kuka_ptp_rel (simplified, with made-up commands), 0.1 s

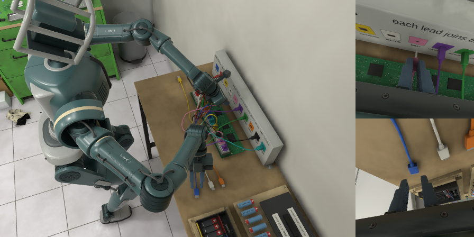R joints 94 64 -114 112 -110 103 -23, 368 -417 50, -18 -55 -81, 95 -31 0, 24. L joints 97 -16 -115 51 -102 61 -104, 613 -123 96, 57 0 -82, -1 -100 0, 10. Torso joints 343. Base. Camera 158 -799 1112, 19 53 -82, 94 -33 0

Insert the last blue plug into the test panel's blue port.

R: PTP_REL {A1 -1.17, A2 0.32, A3 -0.35, A4 -0.56, A5 -0.87, A6 -1.64, A7 -0.07}
R: GRIP(23.2)
L: PTP_REL {A1 -0.14, A2 0.00, A3 -0.10, A4 -0.51, A5 -0.27, A6 -0.50, A7 -0.22}
L: GRIP(0.3)
